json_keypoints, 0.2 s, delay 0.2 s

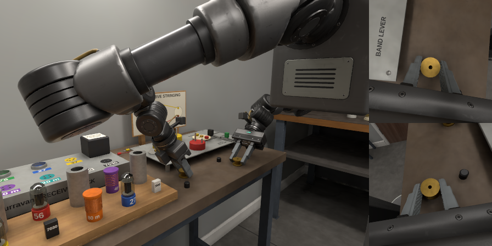R 313 8 18, -7 79 -61, 100 9 0, 33. L 373 207 18, -4 -52 -85, -100 8 0, 33. Base. Camera -110 659 309, 71 -67 -21, -68 -73 0
{"right": {"points": [321.8, -86.9, 91.0, 287.0, 5.9, 18.3, 339.8, 10.6, 18.4]}, "left": {"points": [377.9, 269.6, 120.3, 346.9, 209.4, 17.8, 399.3, 205.0, 18.0]}, "base": [0.0, 0.0, 0.000]}

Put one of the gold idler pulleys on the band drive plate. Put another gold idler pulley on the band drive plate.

{"right": {"points": [349.8, -87.2, 140.5, 344.9, 8.7, 67.9, 364.9, 7.6, 67.9]}, "left": {"points": [382.3, 250.6, 165.1, 365.2, 186.9, 62.6, 407.8, 189.5, 62.8]}}
